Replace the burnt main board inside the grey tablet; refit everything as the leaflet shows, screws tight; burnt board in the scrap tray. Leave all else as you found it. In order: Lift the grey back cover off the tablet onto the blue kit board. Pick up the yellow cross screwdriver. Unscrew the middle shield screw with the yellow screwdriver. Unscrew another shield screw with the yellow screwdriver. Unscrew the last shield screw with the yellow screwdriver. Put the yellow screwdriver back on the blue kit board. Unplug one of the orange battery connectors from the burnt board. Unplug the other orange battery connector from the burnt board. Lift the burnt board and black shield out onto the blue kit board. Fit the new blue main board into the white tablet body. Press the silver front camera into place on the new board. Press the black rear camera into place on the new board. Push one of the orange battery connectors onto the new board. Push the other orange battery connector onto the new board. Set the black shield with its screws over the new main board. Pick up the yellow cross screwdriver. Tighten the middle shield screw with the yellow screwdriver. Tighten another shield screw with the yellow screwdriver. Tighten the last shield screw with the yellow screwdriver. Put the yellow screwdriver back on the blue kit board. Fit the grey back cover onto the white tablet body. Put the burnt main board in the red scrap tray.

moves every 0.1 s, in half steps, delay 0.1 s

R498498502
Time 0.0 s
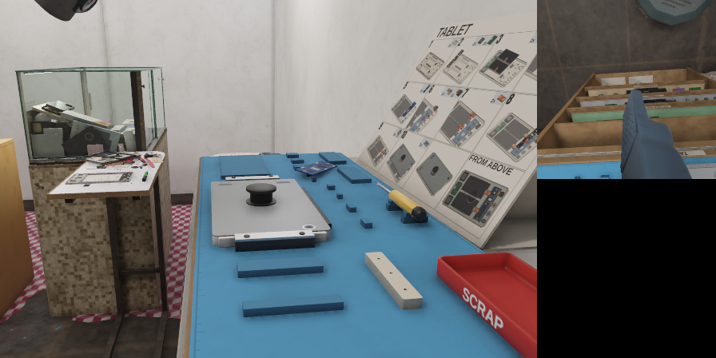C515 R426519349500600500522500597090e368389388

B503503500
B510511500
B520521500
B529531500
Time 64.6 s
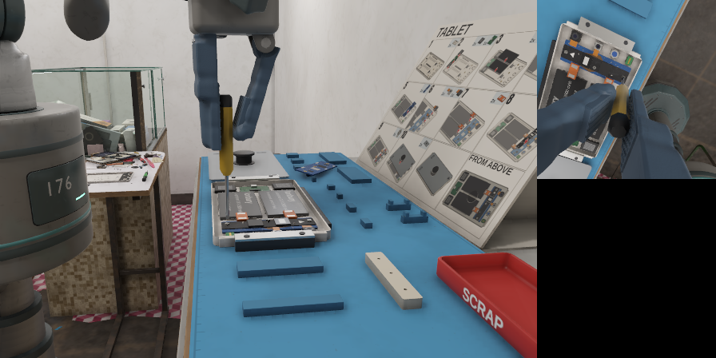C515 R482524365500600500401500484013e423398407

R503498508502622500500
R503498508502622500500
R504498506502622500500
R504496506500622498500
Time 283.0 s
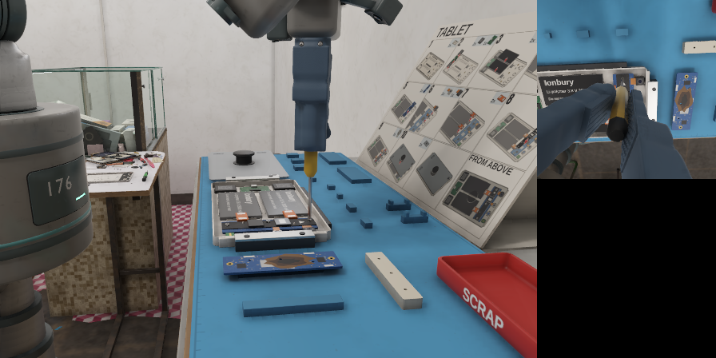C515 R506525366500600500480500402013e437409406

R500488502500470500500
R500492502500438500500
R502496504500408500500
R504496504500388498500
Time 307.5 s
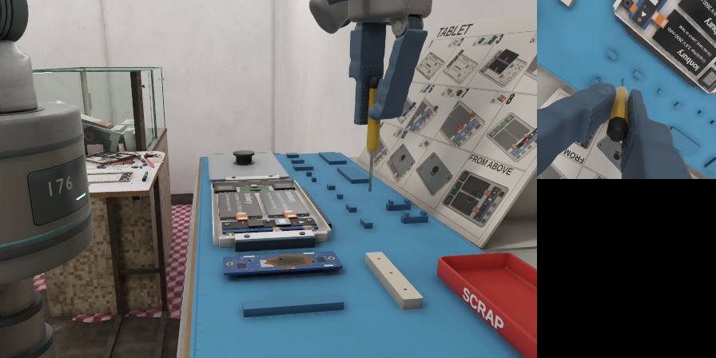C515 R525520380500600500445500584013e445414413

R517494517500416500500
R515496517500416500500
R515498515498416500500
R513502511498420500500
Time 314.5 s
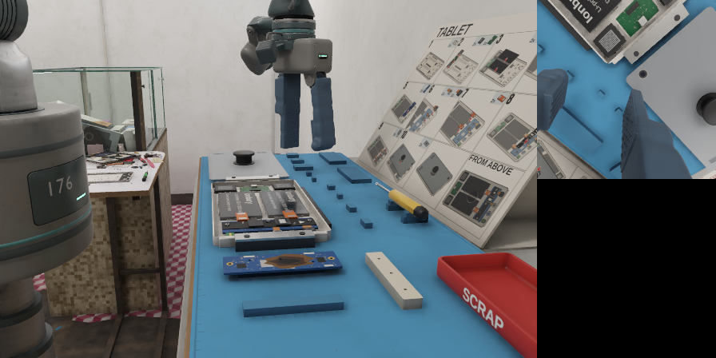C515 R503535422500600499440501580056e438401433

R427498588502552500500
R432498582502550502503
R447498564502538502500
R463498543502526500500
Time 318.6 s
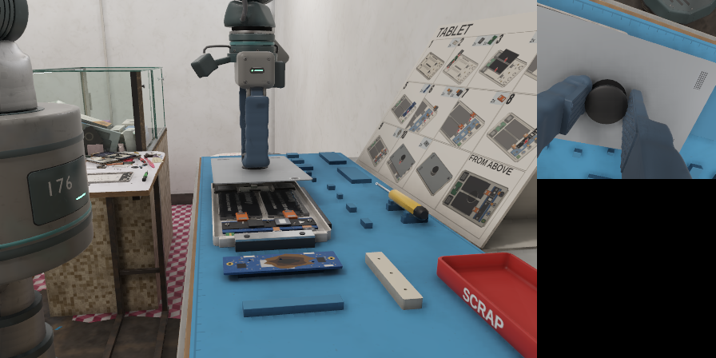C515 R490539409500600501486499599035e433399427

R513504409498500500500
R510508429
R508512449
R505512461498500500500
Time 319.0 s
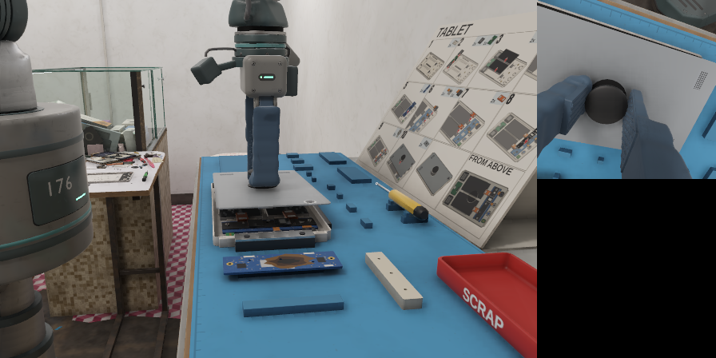C515 R493541391499600501486499599035e436403416

R502508480
R499504492
hold
hold
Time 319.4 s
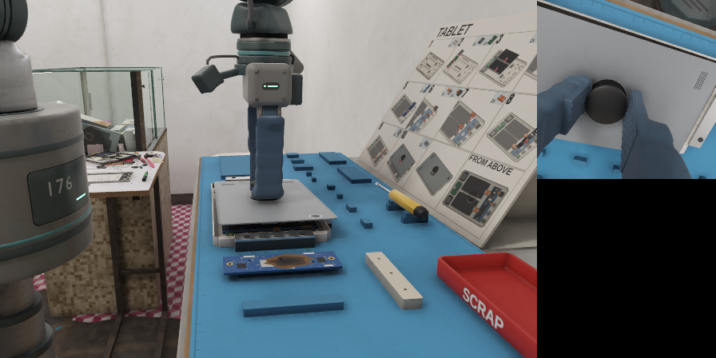C515 R493543387499600501486499599035e437406413

hold
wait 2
R500498504
hold
hold
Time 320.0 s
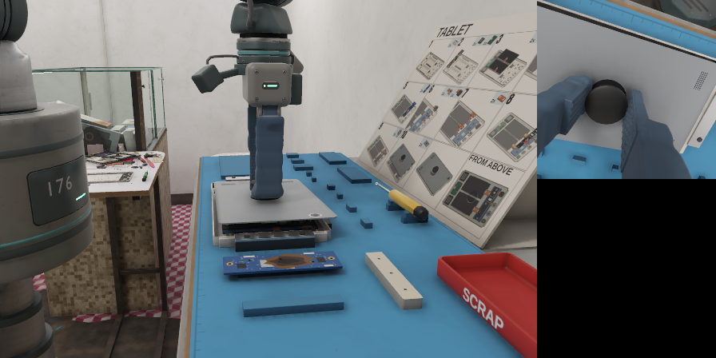C515 R494543387499600501486499599035e437406413

hold
R492500501
R490502501500502500500
R492504503
R496504502
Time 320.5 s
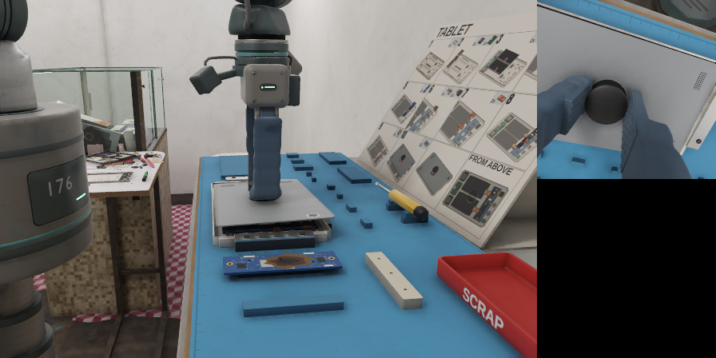C515 R493543387499600501487499599035e437406413

R496506502
R496508502
R496510502
R496512502
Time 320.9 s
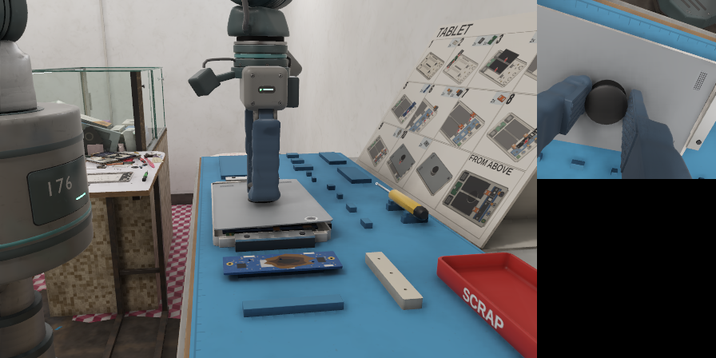C515 R493544387499600502487498599035e437406413

R498514502
R498518504
R498520504
R498522504
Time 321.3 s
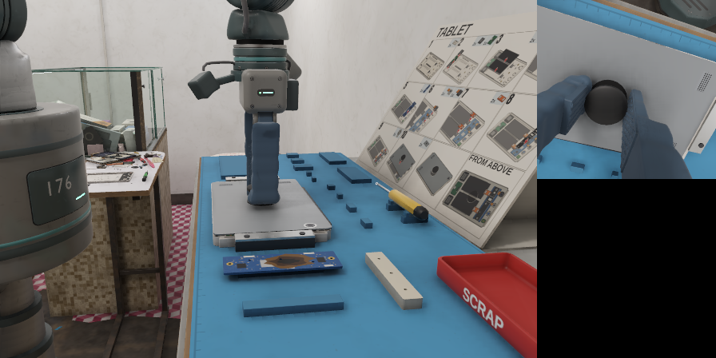C515 R492545387499600501487499599035e438407412

hold
hold
hold
R498512504
R498506504500500502521
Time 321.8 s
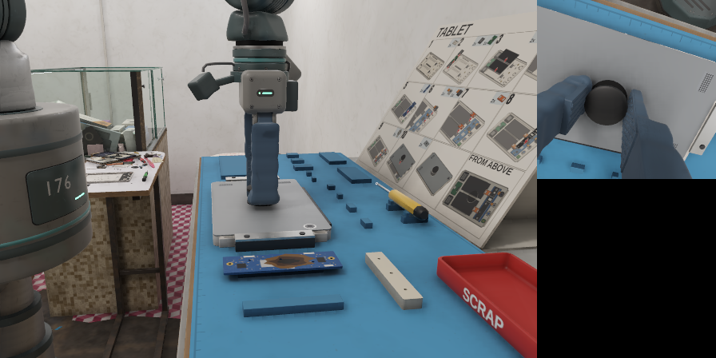C515 R492545387500600500487500599035e438407413

R498504504
hold
hold
hold
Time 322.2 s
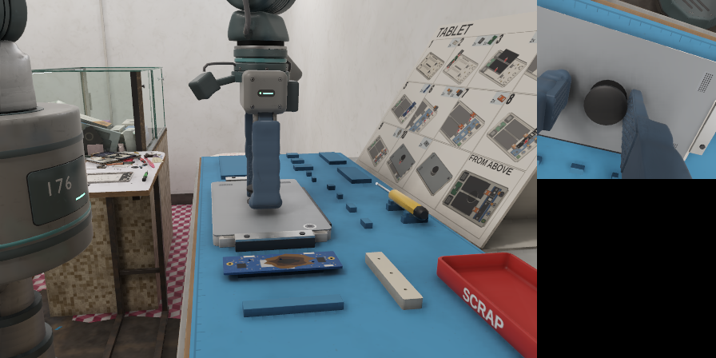C515 R492545387499600500488500599056e438407413

hold
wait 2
R498498506
R497492510
R497472510
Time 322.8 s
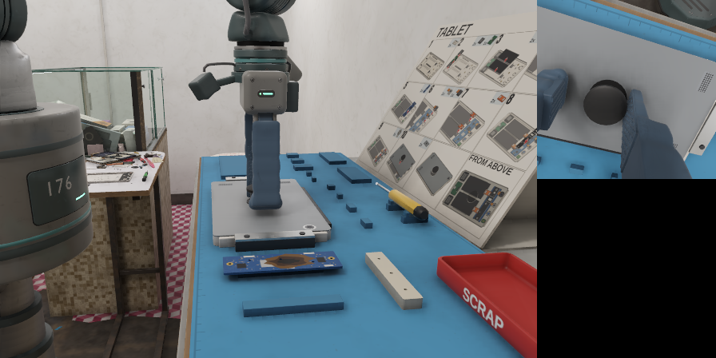C515 R492545388499600500488500599056e438407413

R496450502
R498444474
R500454444
R503474413500498498500
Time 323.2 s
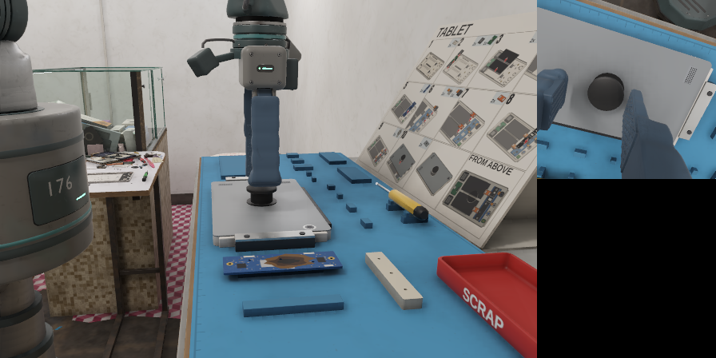C515 R492537387499600500487500599056e434403414

R504492395500498500488
R499506390507500511500
R493514392516500523482
R490520400520500530500
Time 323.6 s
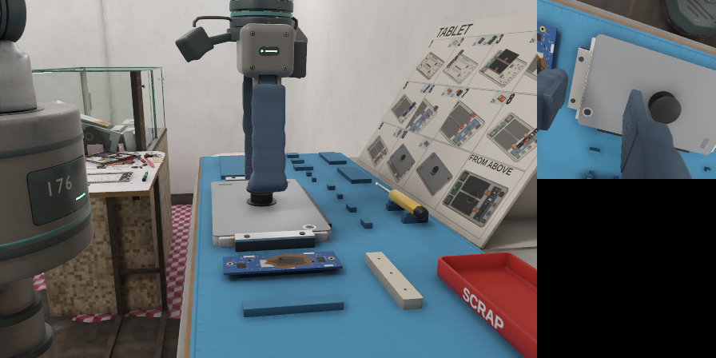C515 R493534366496600503487497599053e434408404

R489522411521498532500
R491526437514498523500
R493528464505500512500
R495516488500500504500
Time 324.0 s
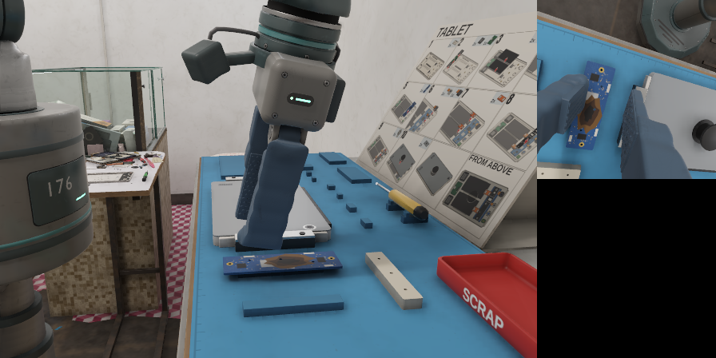C515 R491540347477596517488479597038e442428388

hold
hold
hold
R500506502498500500497
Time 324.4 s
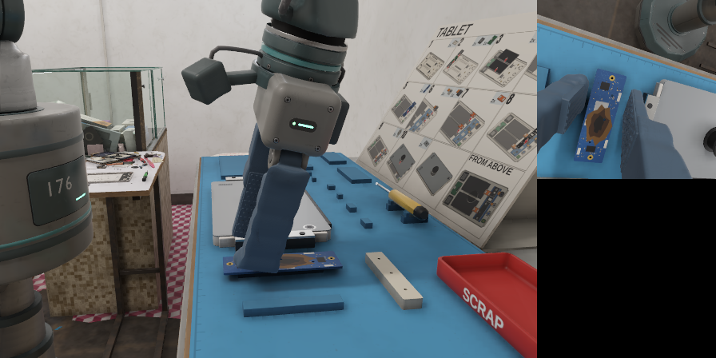C515 R491542345475595518489479597038e443432386

R500514502
R500516500500498500500
R500512500
R498506500500500498497
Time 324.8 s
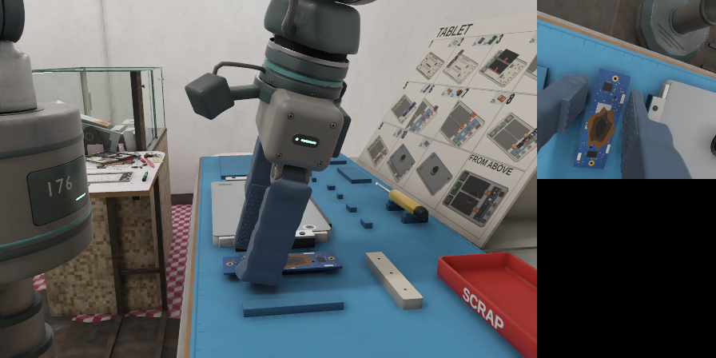C515 R491545345475595517488479597038e444433385

R498500500
R498496500500500500500
hold
hold
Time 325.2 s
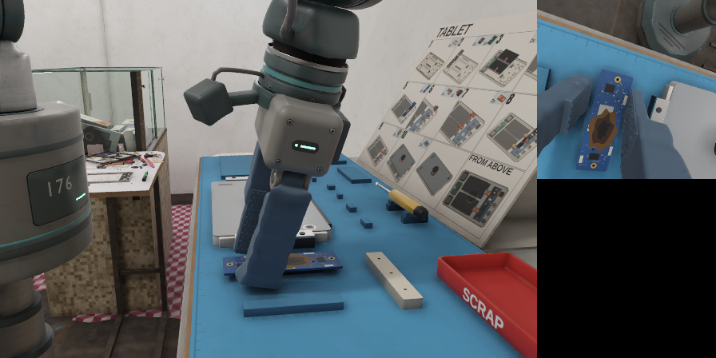C515 R491546345475595517488479597035e444434385

R498498504500500500491
hold
R498498502500500500493
hold
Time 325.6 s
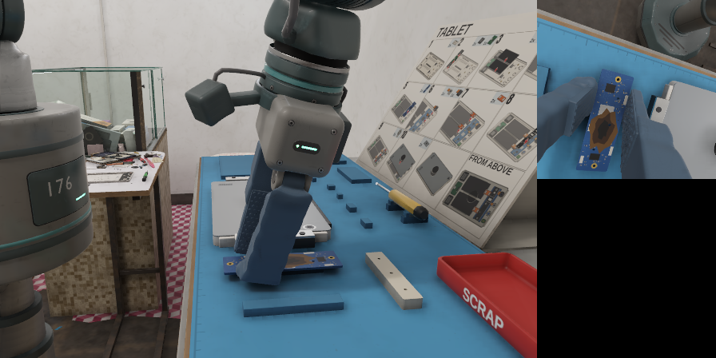C515 R491546345475595518488479597030e444434385

hold
hold
R500476500
R506458498498494500500
R521460486490470501500
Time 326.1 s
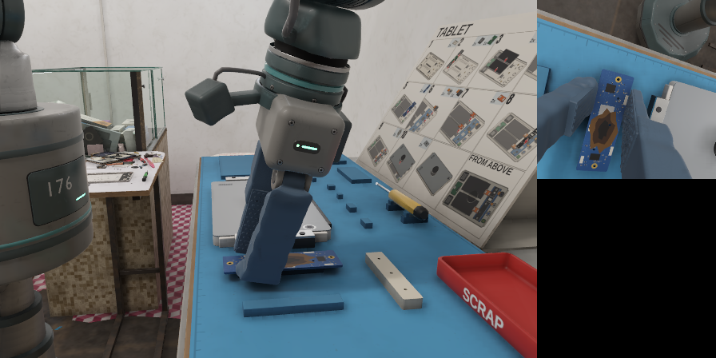C515 R491545345475595518488479597030e444434385

R538476475482444501500
R552488468478428500500
R559490461476422496500
R561488459475420492500
